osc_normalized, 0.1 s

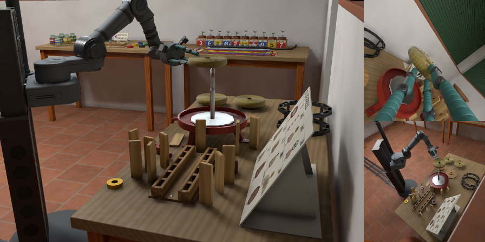R 622 -121 286, 29 -96 -2, 0 -2 100, 36. Base. Camera 60 -1593 556, 30 90 -32, 95 -33 -2

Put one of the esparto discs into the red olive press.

[-0.027, -0.133, 0.038, -0.002, -0.001, -0.016, 0.61, 0.000, 0.000, 0.000]
